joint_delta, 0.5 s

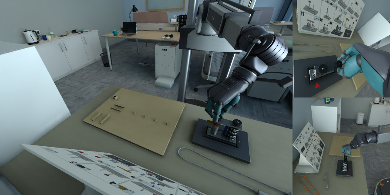R joints -19 85 141 -35 -70 73, 722 139 110, 0 0 -100, 71 -71 0, 16, tips 8 30 122, 24 64 123, 5 60 121, -8 28 64, -17 31 57. Torso joints 690. Base. Camera 1119 88 443, -70 -40 -59, -46 89 -6

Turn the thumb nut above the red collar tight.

R500500500501501498519t507493500i500508500m501512501r499502511l500500508 B500500500
